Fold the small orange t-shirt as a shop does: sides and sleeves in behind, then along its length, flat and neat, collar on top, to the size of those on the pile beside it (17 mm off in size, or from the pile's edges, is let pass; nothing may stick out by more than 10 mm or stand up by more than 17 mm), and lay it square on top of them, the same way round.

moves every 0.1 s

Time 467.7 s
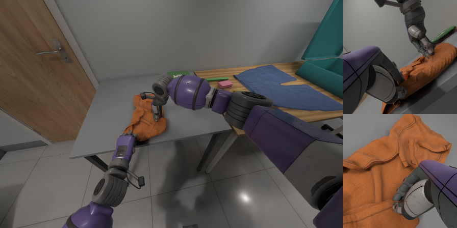C547 R480616350499592462468536588000t515539623i521553625m504554624r487550622e553556307 L458617318496575566501566425001t516458623i521443625m504442625r488447622e431602199 E489547

R501502498 Li500506498
R502501497 Lt500492497m500503499r500501500
R502499495t501508498i500494498m500498500r500499500
R503498492
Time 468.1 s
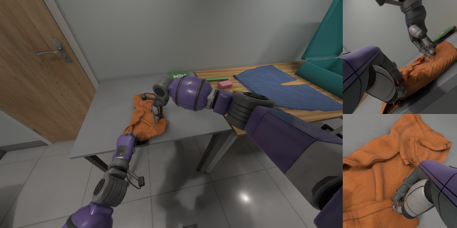C547 R481616348499592462468536588000t515540623i521553625m504554625r487549622e554557307 L458617318496575566501566425000t516458623i521443625m504442625r488447622e431602199 E489547

R505498490501500500500t501508497m500497499e512498500
R506498489t501509497i499493498r500499500e514498499
R506498488501500501500e514499498
R506498487
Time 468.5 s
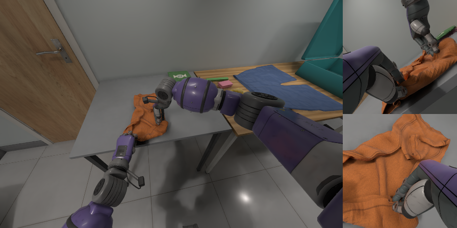C547 R484615343499593463468534588000t515539624i521553625m504553624r487548622e560557306 L458617318496575566501566425000t516458623i521443625m504442625r488448622e431602199 E489547

R507499486501500500500m500497499r500499500
R507500486502500500500i500493497
R507500485503500501500 L500500499
R508500484504500501500 L500501498
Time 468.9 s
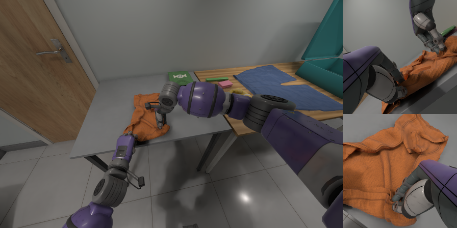C547 R487615337498594467468530590000t515539624i521553625m504552624r487548622e566557305 L458617318496575566501566425000t516458623i521443625m504442625r488448622e431602198 E489547

R508501483505500501500 L500501497
R508501482506500501500 L501501496e500499497
R508501482507500501500 L501501496e500499496
R508501482507500501500 L501502495e501499495
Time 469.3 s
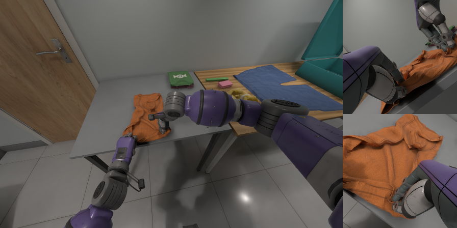C547 R490616330496597477467521592000t516540624i522553625m504552624r487547622e573559302 L458618316496575566501566425000t516458623i521443625m504442625r488448622e431602197 E489547

R508502483506500501500 L501502495e502500495
R508503483507500502500 L501502495e502500495
R508503482508500502500 L500501496e502499495
R508503482508500502500 L500501496e502499495
